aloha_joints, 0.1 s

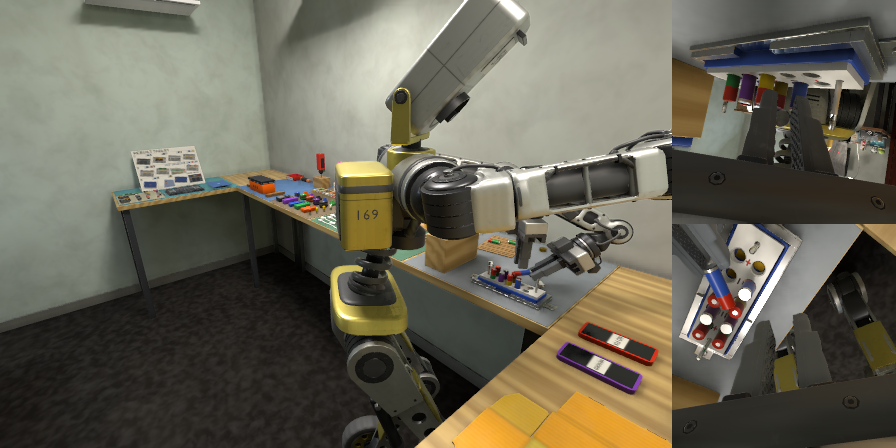R joints 102 14 -105 113 -84 75 -72, 330 0 120, 1 0 -100, -21 -98 0, 16. L joints 83 -14 -143 25 -24 115 22, 400 42 60, -80 13 -58, -16 -99 0, 12. Torso joints 393. Base. Camera -160 -718 498, 4 94 -33, 100 -6 -4
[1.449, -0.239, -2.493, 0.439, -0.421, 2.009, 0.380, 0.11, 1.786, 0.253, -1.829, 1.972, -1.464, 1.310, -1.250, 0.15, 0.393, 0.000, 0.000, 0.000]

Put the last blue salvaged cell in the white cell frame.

[1.422, -0.250, -2.498, 0.397, -0.430, 2.019, 0.368, 0.25, 1.786, 0.253, -1.829, 1.972, -1.464, 1.310, -1.250, 0.15, 0.393, 0.000, 0.000, 0.000]
